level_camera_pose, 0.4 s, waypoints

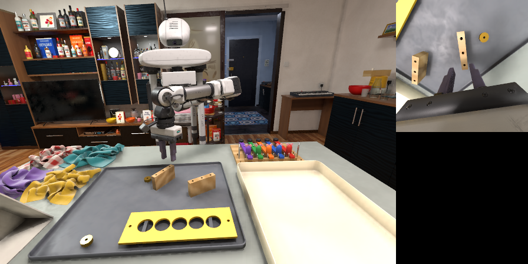R -124 303 609, 0 100 -2, -86 1 51, 35. Base. Camera 411, -1 33 95, 100 4 0
R469576402500600498414501551035 B500500500

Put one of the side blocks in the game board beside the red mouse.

R464581397500600499419500559035
